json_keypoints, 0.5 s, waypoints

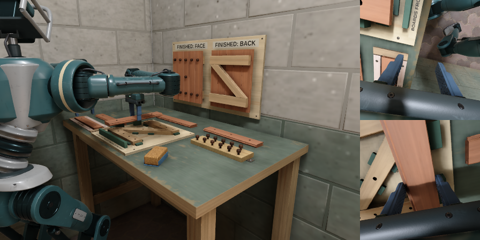R 410 -266 69, 0 0 -100, 61 79 0, 55. L 280 -72 115, 1 0 -100, -80 61 0, 61. Base. Camera -685 -728 361, 94 20 -26, 21 -98 -1
{"right": {"points": [410.0, -266.0, 189.0, 387.3, -295.6, 68.9, 433.4, -236.2, 69.1]}, "left": {"points": [278.7, -72.4, 234.8, 247.6, -47.4, 114.7, 311.7, -96.3, 114.9]}, "base": [0.0, 0.0, 0.000]}

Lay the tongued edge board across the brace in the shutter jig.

{"right": {"points": [398.8, -255.7, 167.1, 378.7, -281.4, 47.0, 419.1, -229.4, 47.1]}, "left": {"points": [278.5, -72.7, 234.8, 247.6, -47.3, 114.7, 311.6, -96.2, 115.0]}}
